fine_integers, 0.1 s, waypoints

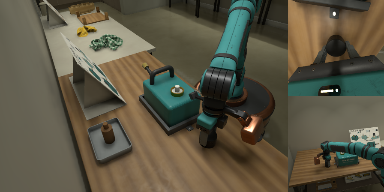R 813 274 32, 0 0 -100, -100 -9 0, 58. Camera 1247 487 583, -49 -62 -62, -74 67 -9
81335,27394,3215,23155,-21210,21,5790

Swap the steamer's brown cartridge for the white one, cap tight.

81146,26351,8769,23172,-21202,21,4807
